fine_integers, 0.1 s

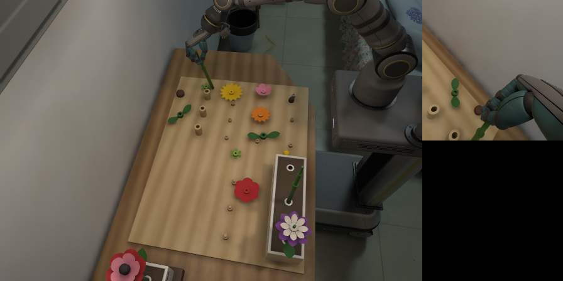R 638 22 191, -6 17 -98, 98 19 -3, 0, tips 12 32 104, 17 40 105, 4 46 105. Base. Camera 414 735 878, 16 -51 -85, -98 -18 -7
63817,2204,19070,-19040,-22938,-1352,0,1203,3170,10420,1722,3951,10452,387,4611,10462,0,0,0

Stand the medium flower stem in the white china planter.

64223,2063,18718,-19311,-23234,-797,0,1256,3542,10322,1731,4025,10380,387,4639,10391,-1,16,1
